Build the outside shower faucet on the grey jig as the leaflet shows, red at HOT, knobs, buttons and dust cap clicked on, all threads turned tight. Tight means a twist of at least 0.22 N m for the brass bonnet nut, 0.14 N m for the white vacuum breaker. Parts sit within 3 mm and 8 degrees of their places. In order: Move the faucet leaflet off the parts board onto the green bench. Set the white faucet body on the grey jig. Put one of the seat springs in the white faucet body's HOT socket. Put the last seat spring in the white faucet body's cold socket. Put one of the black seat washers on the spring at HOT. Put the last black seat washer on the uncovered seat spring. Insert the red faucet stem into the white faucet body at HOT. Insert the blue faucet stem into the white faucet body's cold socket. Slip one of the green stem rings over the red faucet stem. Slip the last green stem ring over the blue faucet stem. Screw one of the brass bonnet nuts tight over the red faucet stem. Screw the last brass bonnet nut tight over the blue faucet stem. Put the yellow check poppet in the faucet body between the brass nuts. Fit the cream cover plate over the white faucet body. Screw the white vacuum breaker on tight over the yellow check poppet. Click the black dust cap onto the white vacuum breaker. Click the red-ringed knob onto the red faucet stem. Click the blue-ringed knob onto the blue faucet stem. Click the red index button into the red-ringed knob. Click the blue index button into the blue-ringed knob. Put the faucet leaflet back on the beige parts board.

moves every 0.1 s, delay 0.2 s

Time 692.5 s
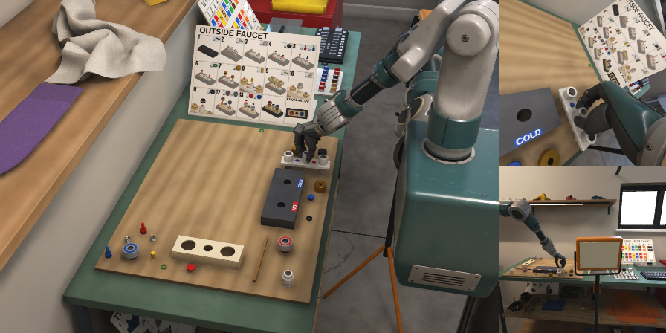C537 R539769618500600500454500589014t515531624i524559625m506560625r490540560l479539554e599658567

R502462498500513500500
R503457497500517500500t501515496i499494498r500501499l500501499
R505455496501518500500t501516495i498493497m500491496l500501499
R507457496500519500500r499501499
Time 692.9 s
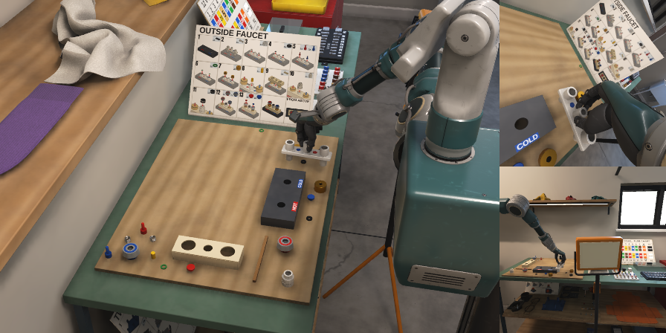C537 R540755618500600500469500595013t515531624i524559625m506560626r490541557l479540552e604651566

R508458496500520500500r499501499l500501499
R509460496500520500500
R509461495500520500500e511493495
R510461495500520500500r500501499
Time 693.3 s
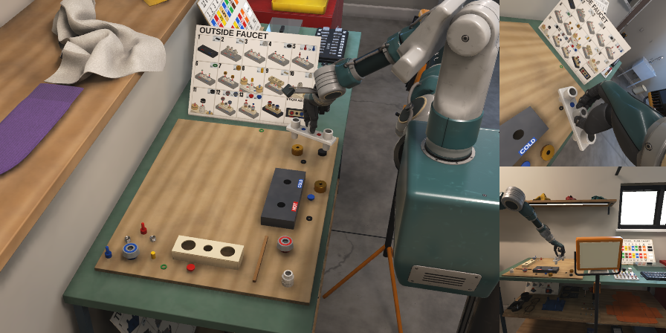C537 R543738617500600500495500600013t515531624i523559625m506560625r490542556l478542551e609644563

R510460495500520500500
R512460495500520500500
R512459495500520500500
R513460495500518500500
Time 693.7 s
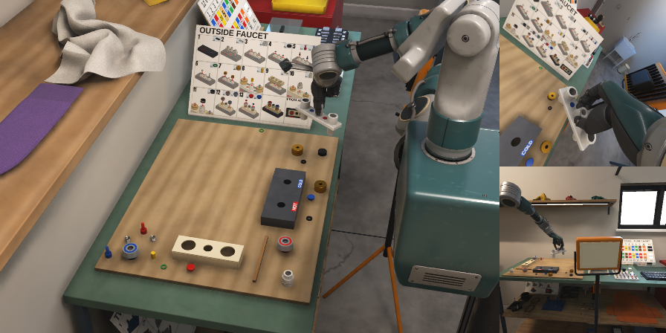C537 R547723615500600500523500597013t515531624i523559625m506560625r490543556l478542551e614641561

R513463496500515500500
R512478499500512500500
R510498502500509500500
R506510503500506500500
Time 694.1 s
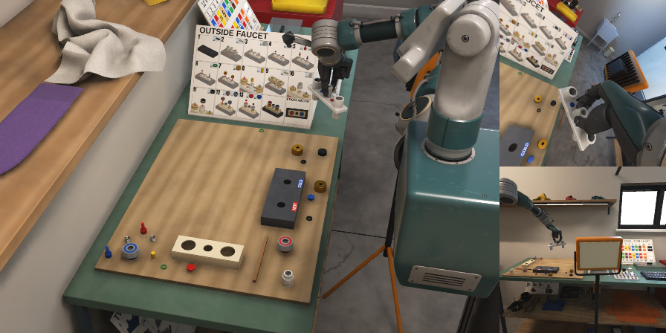C537 R552709614500600500544500590013t515531624i523559625m506560625r490543556l478542551e617638559

hold
hold
hold
hold
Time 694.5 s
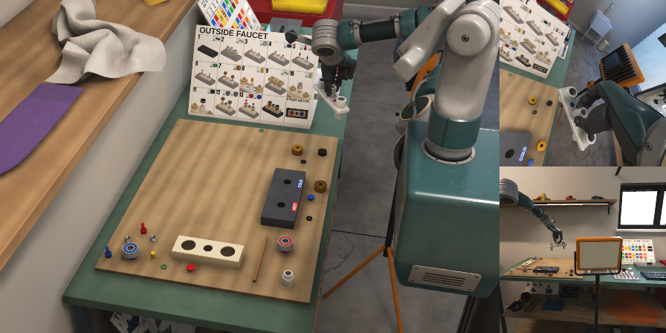C537 R554712616500600500549500587013t515531624i523559625m506560625r490543556l478542551e616639560

hold
B499500506
B498500518
B497500532
